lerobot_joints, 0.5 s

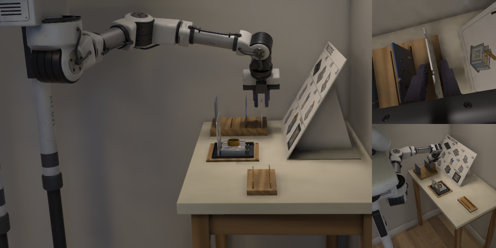R joints -79 98 103 77 -70 -82 82, 683 515 88, -6 51 -86, 99 11 0, 22. Torso joints 619. Base. Camera 893 -1410 495, -23 95 -24, 97 22 -5
{"j1.pos": -78.6, "j2.pos": 98.0, "j3.pos": 103.3, "j4.pos": 76.7, "j5.pos": -70.1, "j6.pos": -82.0, "j7.pos": 82.1, "grip.pos": 20, "t1.pos": 619.4, "forward.pos": 0.0, "left.pos": 0.0, "turn_left.pos": 0.0}

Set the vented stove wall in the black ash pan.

{"j1.pos": -78.8, "j2.pos": 98.0, "j3.pos": 103.4, "j4.pos": 77.3, "j5.pos": -69.6, "j6.pos": -81.9, "j7.pos": 81.6, "grip.pos": 0, "t1.pos": 619.4, "forward.pos": 0.0, "left.pos": -0.3, "turn_left.pos": 0.0}
